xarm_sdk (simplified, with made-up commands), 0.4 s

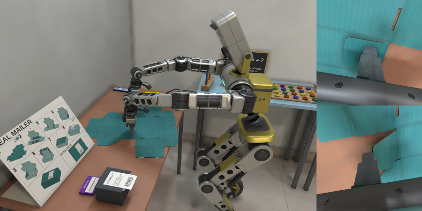R 624 -118 822, 9 -1 -100, -10 99 -2, 0. L 598 145 780, 0 0 -100, -11 99 0, 0. Base. Camera 361 1294 1565, 7 -88 -47, -100 -8 0
right.set_servo_cartesian([623.9, -118.0, 822.0, -179.0, 5.3, -174.0])
right.set_gripper_position(0)
left.set_servo_cartesian([597.9, 145.2, 779.6, 179.8, 0.2, -173.8])
left.set_gripper_position(0)
base.move(0.0, 0.0, 0.0)

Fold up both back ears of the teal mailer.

right.set_servo_cartesian([616.7, -58.2, 823.4, -180.0, 6.9, -173.9])
right.set_gripper_position(1)
left.set_servo_cartesian([597.6, 143.6, 774.6, 180.0, 0.0, -174.0])
base.move(0.0, 0.1, 0.0)
